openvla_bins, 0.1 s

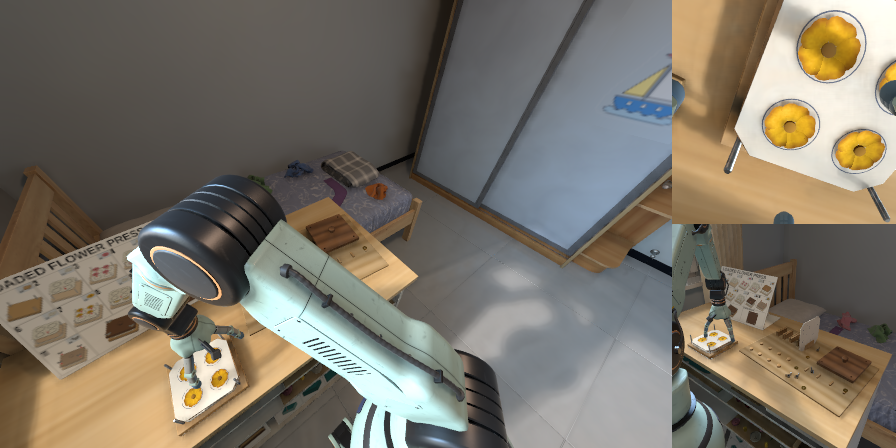R -341 340 629, 0 72 69, -88 33 -34, 141, tips 0 -80 147, 67 39 147, -68 39 147. Base. Camera 751, 0 -72 -70

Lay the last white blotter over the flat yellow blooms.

128 128 128 128 128 128 255 128 128 128 128 128 128 128 128 128 128 128 128
